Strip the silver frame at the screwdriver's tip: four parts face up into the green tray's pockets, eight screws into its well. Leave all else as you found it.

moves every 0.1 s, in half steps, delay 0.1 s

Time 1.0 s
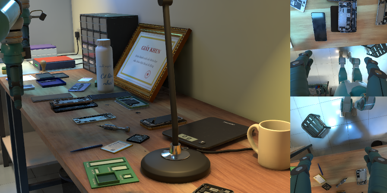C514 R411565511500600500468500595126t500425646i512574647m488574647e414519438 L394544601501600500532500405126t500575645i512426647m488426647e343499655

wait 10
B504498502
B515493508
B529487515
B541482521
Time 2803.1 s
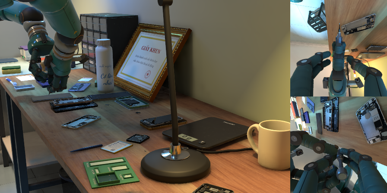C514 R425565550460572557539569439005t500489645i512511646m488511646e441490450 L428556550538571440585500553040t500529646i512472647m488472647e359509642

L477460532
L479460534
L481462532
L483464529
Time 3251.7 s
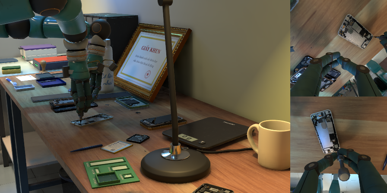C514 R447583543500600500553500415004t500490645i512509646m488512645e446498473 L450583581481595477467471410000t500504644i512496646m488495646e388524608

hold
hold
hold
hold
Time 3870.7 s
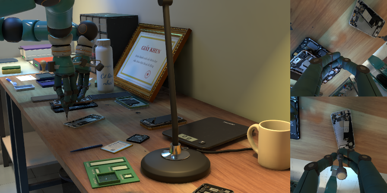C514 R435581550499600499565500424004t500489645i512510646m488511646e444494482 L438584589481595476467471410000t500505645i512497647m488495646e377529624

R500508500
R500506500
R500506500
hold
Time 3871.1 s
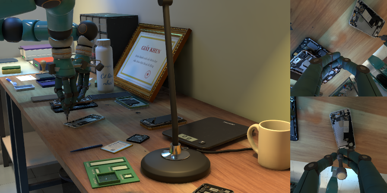C514 R435583550500600499565500424004t500489645i512510646m488511646e444495482 L438584589481595476467471410000t500505645i512497647m488495646e377529624

R500504500
hold
hold
hold
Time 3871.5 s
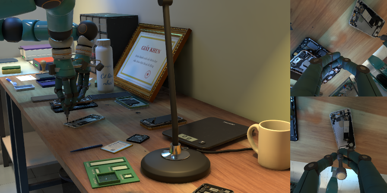C514 R435583550500600500565500424004t500489645i512510646m488511646e444495482 L438584589481595476467471410000t500505645i512497647m488495646e377529624

hold
hold
hold
R500502498
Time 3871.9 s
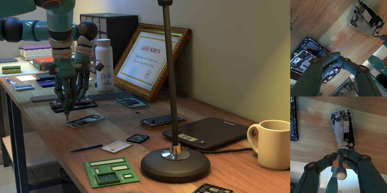C514 R435583550500600500565500424004t500489645i512510646m488511646e444495482 L438584589481595476467471410000t500505645i512497647m488495646e377529624

R500498498
R500494498
R500494500
hold
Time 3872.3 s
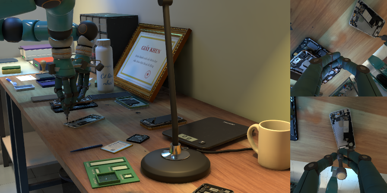C514 R435582550499600499565500424004t500489645i512510646m488511646e444494482 L438584589481595476467471410000t500505645i512497647m488495646e377529624

hold
R500500500
R500502500
hold
R500504500
R500504500
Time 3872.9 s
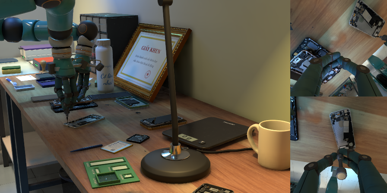C514 R435582550499600499565500424004t500489645i512510646m488511646e444494482 L438584589481595476467471410000t500505645i512497647m488495646e377529624

R500504500
R500504500
hold
hold
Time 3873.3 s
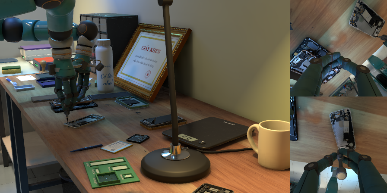C514 R435583550500600499565500424004t500489645i512510646m488511646e444495482 L438584589481595476467471410000t500505645i512497647m488495646e377529624

hold
R500498498
R500494498
R500494500
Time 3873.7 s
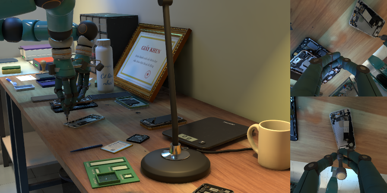C514 R435582550500600499565500424004t500489645i512510646m488511646e444495482 L438584589481595476467471410000t500505645i512497647m488495646e377529624

hold
hold
R500500500
R500502498
R500504498
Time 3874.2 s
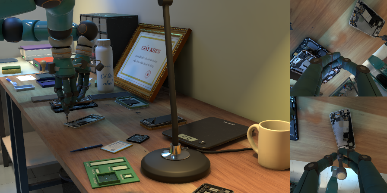C514 R435582550500600499565500424004t500489645i512510646m488511646e444494482 L438584589481595476467471410000t500505645i512497647m488495646e377529624

R500504500
R500504500
R500504500
R500504500
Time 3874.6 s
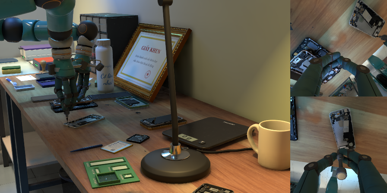C514 R435583550500600499565500424004t500489645i512510646m488511646e444495482 L438584589481595476467471410000t500505645i512497647m488495646e377529624

hold
hold
hold
hold
hold
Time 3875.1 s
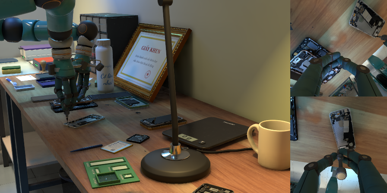C514 R435583550500600500565500424004t500489645i512510646m488511646e444495482 L438584589481595476467471410000t500505645i512497647m488495646e377529624

hold
hold
hold
hold
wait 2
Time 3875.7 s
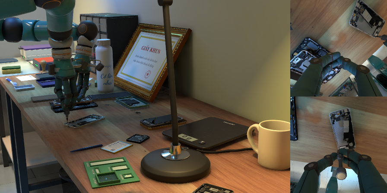C514 R435583550500600499565500424004t500489645i512510646m488511646e444495482 L438584589481595476467471410000t500505645i512497647m488495646e377529624

hold
R500504498500470500500e500498500
R498504498500436500500
R498504498500410500500
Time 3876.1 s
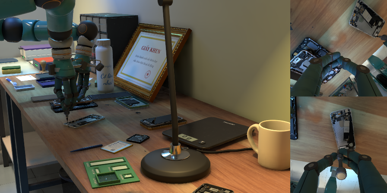C514 R435583550500600500575500434004t500489645i512510646m488511646e444495482 L438584589481595476467471410000t500505645i512497647m488495646e377529624

R499504496500398500500e503508493
R499504496500392500500
R499504496498390500500
R500504498498390500500e502508500
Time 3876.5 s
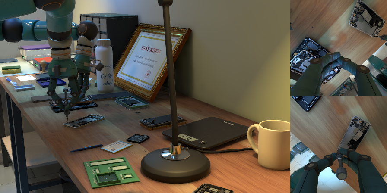C514 R434583549500600500600500492004t500489645i512510646m488511646e445496481 L438584589481595476467471410000t500505645i512497647m488495646e377529624

R500504498500390500500
R499504496500390500500
R501504496498390500500e503510493
R502504498498390500500
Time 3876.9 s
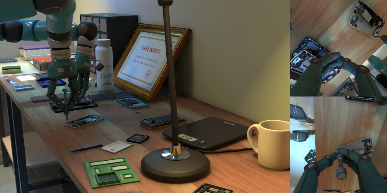C514 R434583549500600500568500573004t500489645i512510646m488511646e445498479 L438584589481595476467471410000t500505645i512497647m488495646e377529624

R502504498500390500500e502508498
R502504498500390500500
R504504499500398500500
R502504500498434500500
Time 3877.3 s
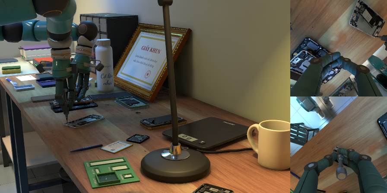C514 R434582549500600500496500600004t500489645i512510646m488511646e446500478 L438584589481595476467471410000t500505645i512497647m488495646e377529624

hold
hold
hold
hold
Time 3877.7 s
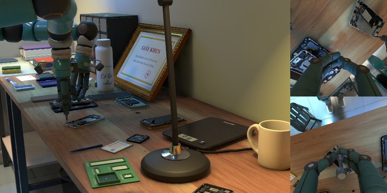C514 R435582549500600499476500597004t500489645i512510646m488511646e446501479 L438584589481595476467471410000t500505645i512497647m488495646e377529624

hold
hold
hold
hold
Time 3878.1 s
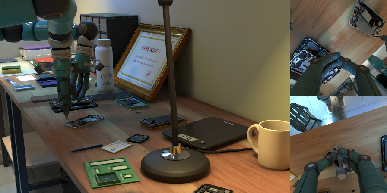C514 R435582549500600499476501597004t500489645i512510646m488511646e446501479 L438584589481595476467471410000t500505645i512497647m488495646e377529624

hold
hold
hold
hold
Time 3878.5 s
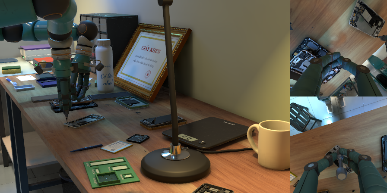C514 R435582549500600499476501597004t500489645i512510646m488511646e446501479 L438584589481595476467471410000t500505645i512497647m488495646e377529624

R502504500500468500500e500496498
R502504500500434500500
R502504500500410500500
R502504500500398500500e502508498
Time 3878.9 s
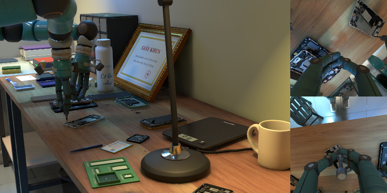C514 R435582549500600500455500589004t500489645i512510646m488511646e446500479 L438584589481595476467471410000t500505645i512497647m488495646e377529624

R502504500500390500500
R502504502498388500500e501506504
R502504502498390500500
R500504502500390500500
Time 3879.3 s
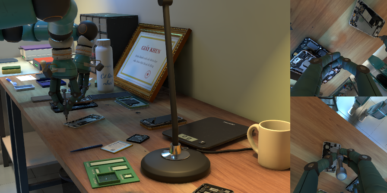C514 R435583549500600500405500532004t500489645i512510646m488511646e446502478 L438584589481595476467471410000t500505645i512497647m488495646e377529624

R500504502500390500500e500506502
R500504502500390500500
R500504502498388500500
R498504502498388500500e500502502
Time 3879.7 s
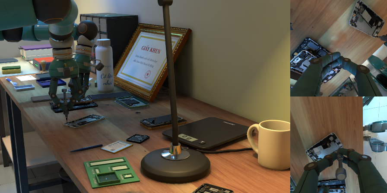C514 R435583549500600500416500446004t500489645i512510646m488511646e446504479 L438584589481595476467471410000t500505645i512497647m488495646e377529624

R498504502500390500500
R498504500500398500500
R498504500500434500500
hold
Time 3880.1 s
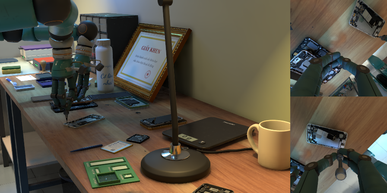C514 R435582550500600500475500403004t500489645i512510646m488511646e446505479 L438584589481595476467471410000t500505645i512497647m488495646e377529624

hold
hold
hold
R500500500
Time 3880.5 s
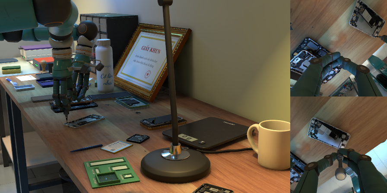C514 R435582550500600500480500402004t500489645i512510646m488511646e446505479 L438584589481595476467471410000t500505645i512497647m488495646e377529624

R500496500
R502496500
hold
R502500502
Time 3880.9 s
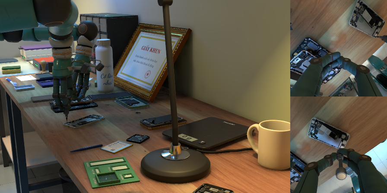C514 R435582550500600500480500402004t500489645i512510646m488511646e446504479 L438584589481595476467471410000t500505645i512497647m488495646e377529624

R500502502
R500504500
R500504500
R500504500
